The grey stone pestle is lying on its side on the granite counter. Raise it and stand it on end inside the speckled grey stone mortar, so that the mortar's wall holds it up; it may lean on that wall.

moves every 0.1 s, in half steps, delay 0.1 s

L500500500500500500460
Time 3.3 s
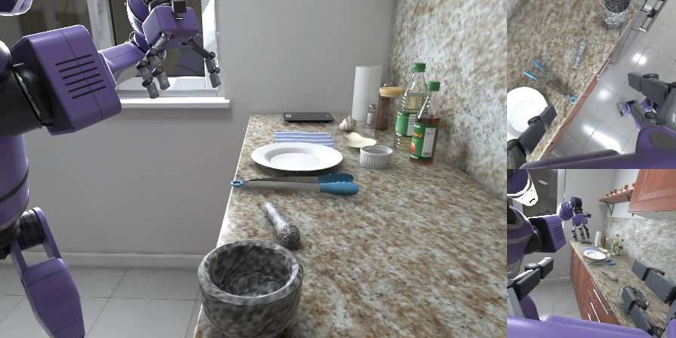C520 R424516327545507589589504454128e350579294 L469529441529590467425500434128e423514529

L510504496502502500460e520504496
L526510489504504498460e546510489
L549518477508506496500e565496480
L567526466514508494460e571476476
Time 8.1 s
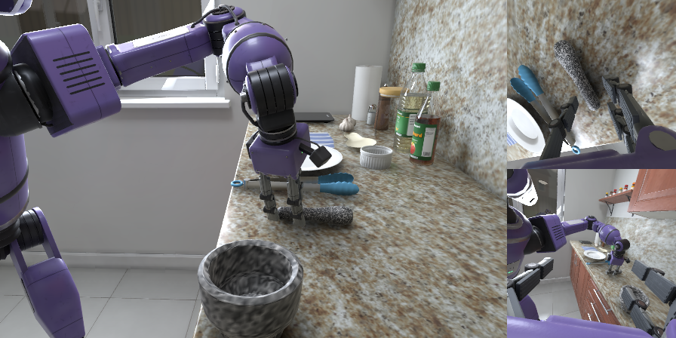C520 R424516327545507589589504454128e349579294 L521581408519593531458536417054e488500468

L508520506498500500500
L502512504
hold
hold
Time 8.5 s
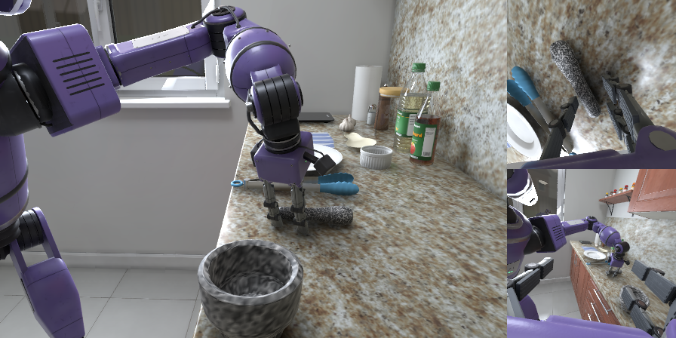C520 R423516327545507589589504454128e349579294 L522584409518594530458535416054e489501468

hold
L504506506502500498500
L506500508502488498500
L508496510502474498500
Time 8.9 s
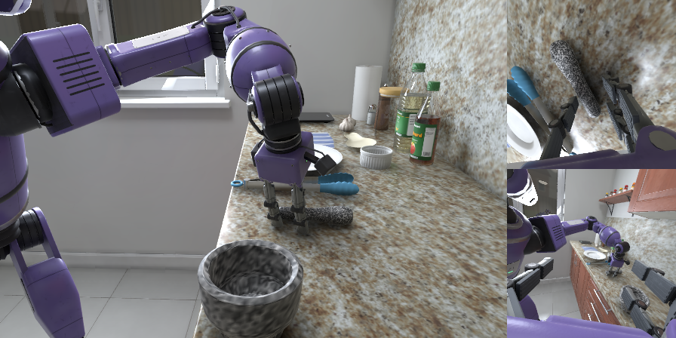C520 R423516327545507589589504454128e349579294 L522584409517594530459535416054e489501468

L510496508500464498500
L506500506500464498500
L502504504502478498500
L500508502502494498460
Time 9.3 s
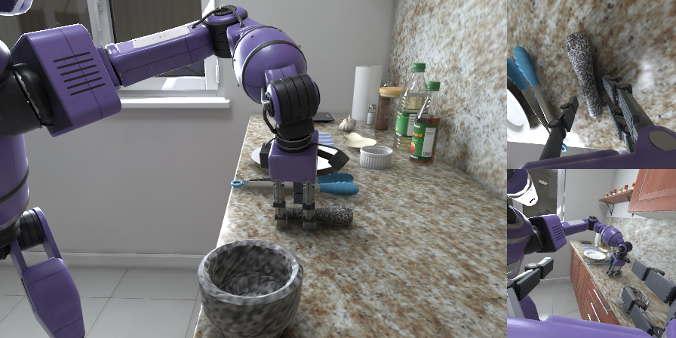C520 R424516327545507589589504454128e350579294 L524584411510593534481535408054e489500465

L500508502500500500460
L502506504500500500460
hold
hold
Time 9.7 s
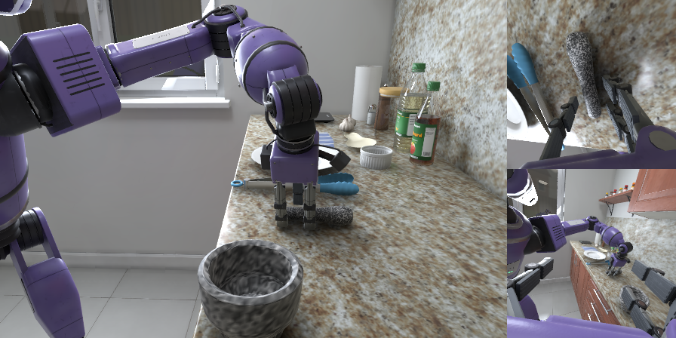C520 R424516327545507589589504454128e349579294 L524584411509594534483535408054e489500465

hold
hold
hold
L502506504502502498460
L502504502502502498460
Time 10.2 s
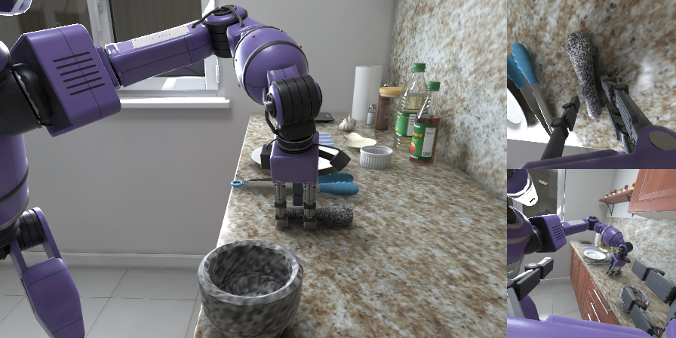C520 R424516327545507589589504454128e349579294 L524584411509594534483535408040e489500465

hold
L500500500500500500500
L500498500
L500486500
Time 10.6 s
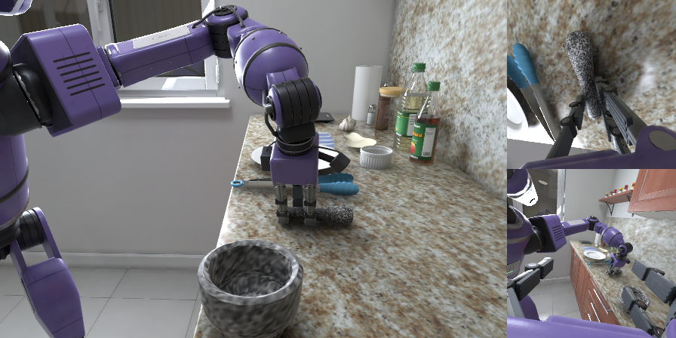C520 R424516327545507589589504454128e350579294 L524585411510593535483536408027e489500464

L498468498
L496446490498494504500
L492430484498488512500
L489418472494478520500e502494484
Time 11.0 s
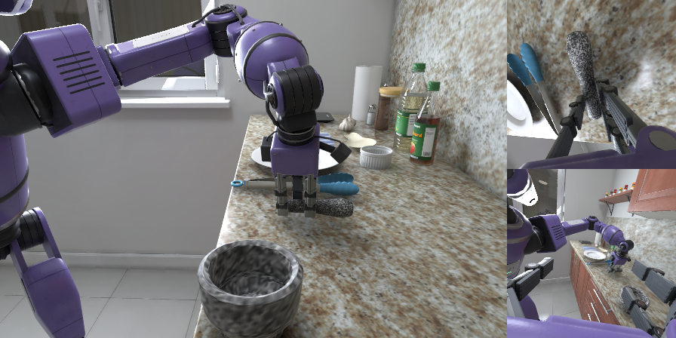C520 R424516327545507589589504454128e350579294 L524579411507594534483535408027e489499465

L485414460491470526500
L481420450489466528500
L478424437487464528500
L474434431485462528500
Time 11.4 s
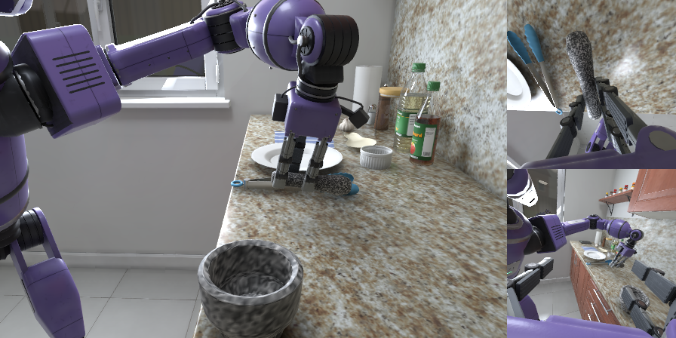C520 R424516327545507589589504454128e350579294 L521561403483595527497527404027e490497460

L472442425483462528500
L472448423481462526500
L472454419479462524500
L470460417479460522500e504506488
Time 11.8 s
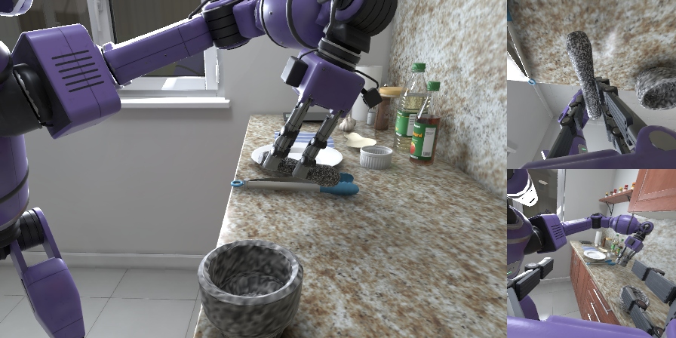C520 R424516327545507589589504454128e350579294 L515548387458590506521516404027e490495451

L470466417477460521500
L472470417475460521500
L472474415476458519500
L472480417476458517500
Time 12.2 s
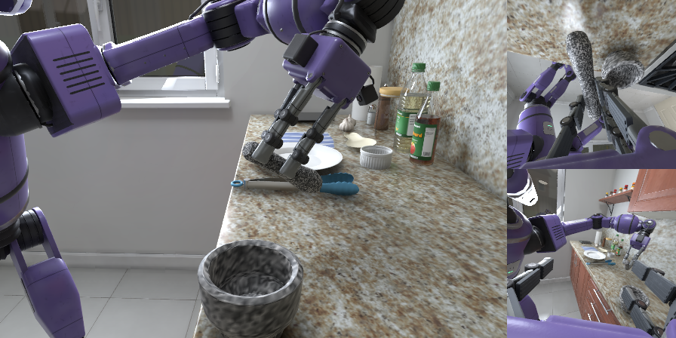C520 R424516327545507589589504454128e349579294 L508540368445581478546507412027e491496449

L472484421474458515500
L476488425474458513500
L478490427474458513500
L478494431474458513500
